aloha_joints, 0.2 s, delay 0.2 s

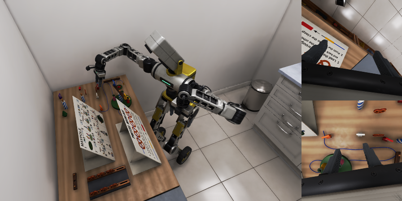R joints 89 97 -76 113 -94 89 30, 361 -478 182, 26 -9 -96, -25 -97 2, 52. L joints 133 65 -94 120 125 -110 61, 299 260 314, 0 0 -100, 0 100 0, 110. Torso joints 341. Base. Camera 891 604 1147, -50 -48 -72, -69 72 -1
[2.328, 1.138, -1.640, 2.096, 2.179, -1.927, 1.062, 1.00, 1.552, 1.698, -1.319, 1.974, -1.635, 1.554, 0.515, 0.47, 0.341, 0.000, 0.000, 0.000]

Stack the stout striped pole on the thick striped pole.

[2.327, 1.138, -1.640, 2.096, 2.179, -1.928, 1.061, 1.00, 1.450, 1.608, -1.395, 1.762, -1.800, 1.145, 0.457, 0.47, 0.341, 0.000, 0.000, 0.000]
